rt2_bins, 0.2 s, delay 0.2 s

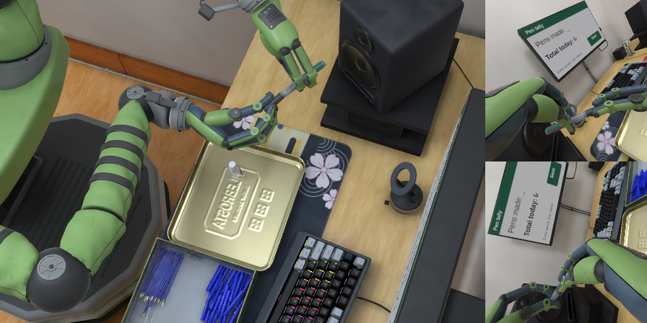R 651 187 221, 73 64 22, 68 -68 -28, 5, tips 15 32 147, 23 52 144, 5 52 143. L 688 246 234, 40 -18 -90, -76 48 -43, 9, tips 14 -30 146, 23 -54 144, 6 -55 144. Camera 939 -325 1309, -24 33 -91, 92 38 -11

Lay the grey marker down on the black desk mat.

0 128 128 128 128 128 128 255 128 128 128 128 128 128 128 128 128 127 128 131 139 120 131 255 128 128 128 128 128 128 128 128 128
